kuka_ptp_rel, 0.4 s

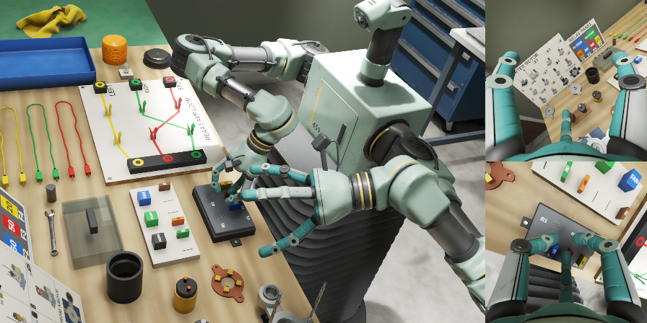R joints 99 4 -88 120 -140 124 -13, 393 39 93, 34 -6 -94, -11 -99 2, 28, tips 0 -22 147, 19 11 147, -19 11 146. L joints 99 78 -58 119 -109 68 -84, 510 320 368, 84 -42 -35, -43 -90 6, 142, tips 0 82 147, 71 -41 147, -71 -41 147. Torso joints 284. Base. Camera 886 800 971, -43 -63 -65, -88 44 16

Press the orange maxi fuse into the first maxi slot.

R: PTP_REL {A1 -1.10, A2 2.83, A3 -1.43, A4 -11.33, A5 -0.30, A6 -6.05, A7 -10.59}
R: GRIP(28.7)
L: PTP_REL {A1 0.05, A2 0.09, A3 0.05, A4 0.00, A5 0.11, A6 0.03, A7 -0.07}
